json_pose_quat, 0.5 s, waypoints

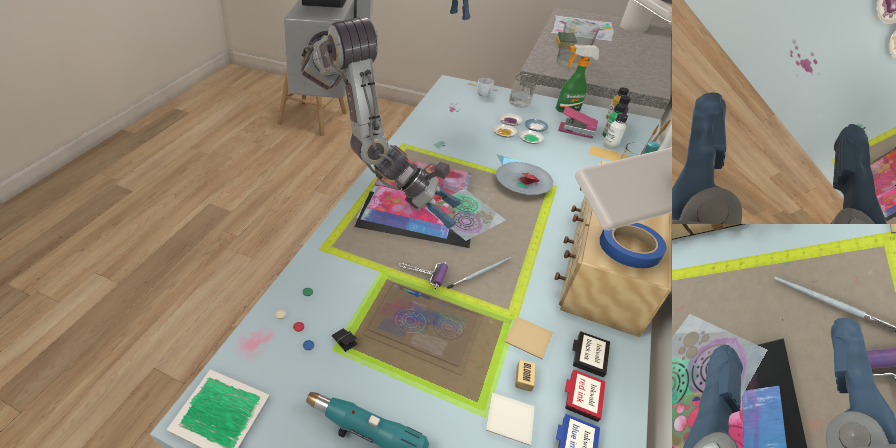R 381 -472 118, 81 -11 -57, -13 -99 -1, 60. L 370 323 293, 13 -4 -99, 43 -90 10, 72. Base. Camera 288 -1363 832, -14 74 -66, 98 19 0
{"right": {"position": [0.381, -0.472, 0.118], "rotation": [0.028, 0.884, -0.060, 0.462], "gripper": 0.060}, "left": {"position": [0.370, 0.323, 0.293], "rotation": [0.036, 0.972, 0.225, 0.059], "gripper": 0.072}, "base": [0.000, 0.000, 0.000]}

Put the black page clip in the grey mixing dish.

{"right": {"position": [0.254, -0.650, 0.114], "rotation": [0.124, 0.853, -0.238, 0.447]}}
